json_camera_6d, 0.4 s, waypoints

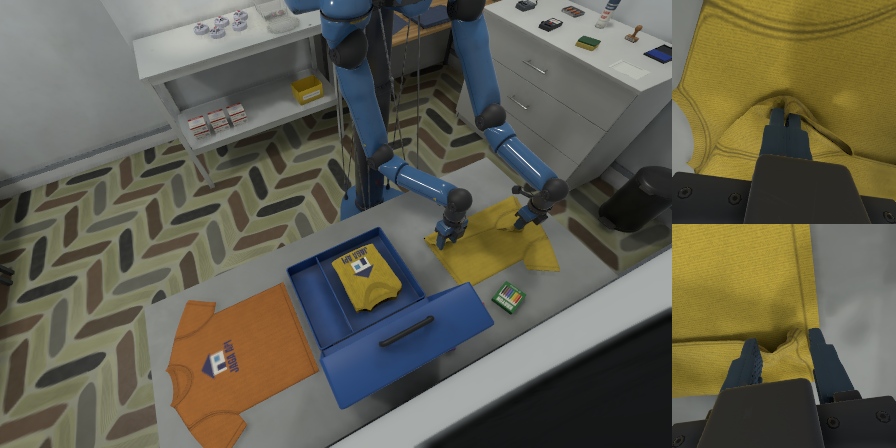R 400 66 1107, 11 62 78, -89 40 -19, 46. L 688 3 1148, 4 48 87, -90 41 -18, 3. Base. Camera 1823, -8 -55 -83
{"right": {"position": [0.400, 0.066, 1.107], "rotation": [0.433, 0.677, -0.595, -0.895, 0.403, -0.192], "gripper": 0.046}, "left": {"position": [0.688, 0.003, 1.148], "rotation": [0.442, 0.775, -0.451, -0.896, 0.406, -0.180], "gripper": 0.003}, "base": [0.000, 0.000, 0.000]}

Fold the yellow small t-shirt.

{"right": {"position": [0.398, 0.073, 1.119], "rotation": [0.433, 0.700, -0.568, -0.896, 0.404, -0.184], "gripper": 0.046}, "left": {"position": [0.688, 0.003, 1.148], "rotation": [0.442, 0.775, -0.451, -0.896, 0.406, -0.180], "gripper": 0.005}, "base": [0.000, 0.000, 0.000]}
